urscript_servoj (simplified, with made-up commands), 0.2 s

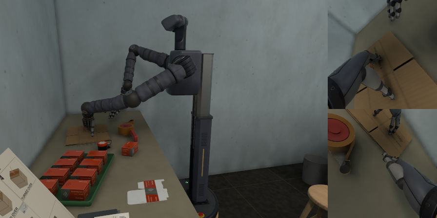R joints -67 145 24 119 47 -28 84, 424 -207 875, -27 -11 -96, 88 37 -29, 28, tips 55 104 74, 26 141 100, 5 153 102, -18 145 98, -39 120 89. L joints 59 9 -71 44 95 -53 -62, 622 -5 822, 1 -6 -100, -19 98 -6, 96, tips 15 16 121, 21 -106 124, 4 -107 125, -13 -107 122, -28 -104 102. Torso joints 752. Base. Camera 353 1392 1320, -14 -96 -25, -99 14 1
right: servoj([-1.1643, 2.5237, 0.4197, 2.0781, 0.8158, -0.4918, 1.4625])
right: rq_move(180)
right: set_thumb([0.055, 0.104, 0.074])
right: set_index([0.026, 0.141, 0.100])
right: set_middle([0.005, 0.153, 0.102])
right: set_ring([-0.018, 0.145, 0.098])
right: set_little([-0.039, 0.120, 0.089])
left: servoj([1.0300, 0.1648, -1.2313, 0.7700, 1.6639, -0.9210, -1.0881])
left: rq_move(0)
left: set_thumb([0.015, 0.016, 0.121])
left: set_index([0.021, -0.106, 0.124])
left: set_middle([0.004, -0.107, 0.125])
left: set_ring([-0.013, -0.107, 0.122])
left: set_little([-0.028, -0.104, 0.102])
set_torso([0.752])
set_base([0.000, 0.000, 0.0000])

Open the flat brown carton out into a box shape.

right: servoj([-1.1635, 2.5270, 0.4174, 2.0735, 0.8216, -0.4859, 1.4591])
right: rq_move(181)
right: set_index([0.026, 0.143, 0.098])
right: set_middle([0.004, 0.153, 0.102])
right: set_ring([-0.018, 0.144, 0.098])
right: set_little([-0.039, 0.122, 0.085])
left: servoj([1.0297, 0.1094, -1.2198, 0.6966, 1.6696, -0.9145, -1.1225])
left: rq_move(9)
left: set_thumb([0.015, 0.004, 0.125])
left: set_middle([0.004, -0.106, 0.125])
set_base([0.000, 0.000, 0.0002])
